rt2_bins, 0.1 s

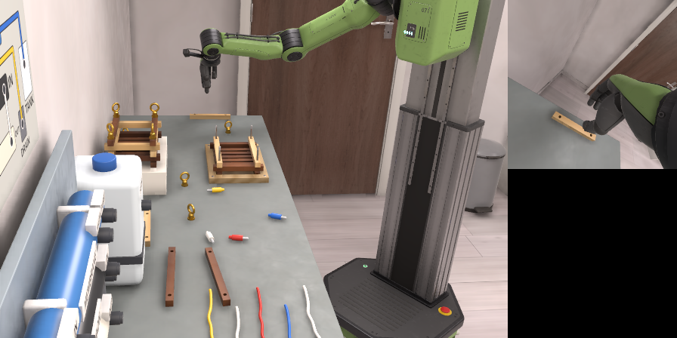R 404 -626 123, -6 -3 -100, -60 -80 6, 33, tips 15 23 124, 24 70 125, 6 71 125, -10 40 66. Base. Camera 1676 954 784, -63 -65 -43, -73 68 5

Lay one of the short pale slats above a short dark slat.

0 128 128 124 128 128 128 169 128 129 128 128 128 128 128 128 128 128 128 128 128 128 128
